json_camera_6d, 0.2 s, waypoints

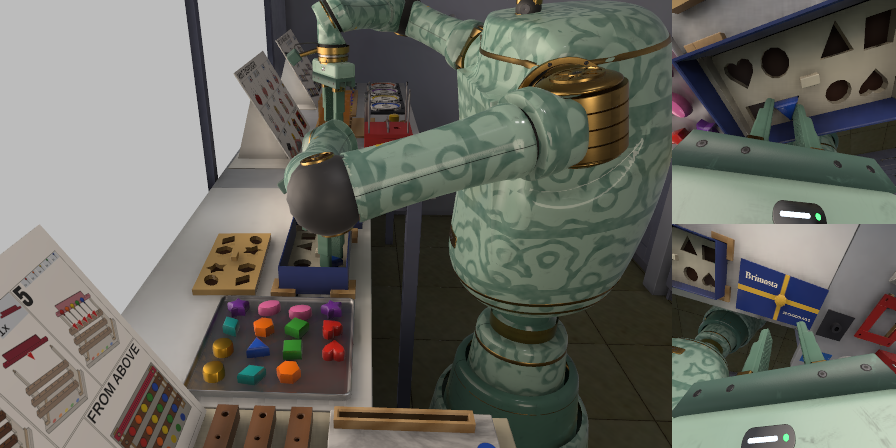R -5 -235 1169, 1 90 43, -47 -38 80, 36. L -8 60 966, 1 90 44, 54 -37 76, 27. Base. Camera 1367, -1 -90 -43
{"right": {"position": [-0.005, -0.235, 1.169], "rotation": [-0.885, 0.207, -0.418, -0.466, -0.378, 0.800], "gripper": 0.036}, "left": {"position": [-0.008, 0.060, 0.966], "rotation": [-0.842, -0.230, 0.488, 0.540, -0.372, 0.755], "gripper": 0.027}, "base": [0.000, 0.000, 0.000]}

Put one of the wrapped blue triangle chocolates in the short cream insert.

{"right": {"position": [-0.005, -0.235, 1.169], "rotation": [-0.885, 0.208, -0.418, -0.466, -0.378, 0.800], "gripper": 0.036}, "left": {"position": [-0.008, 0.064, 0.968], "rotation": [-0.842, -0.230, 0.489, 0.540, -0.372, 0.755], "gripper": 0.038}, "base": [0.000, 0.000, 0.000]}
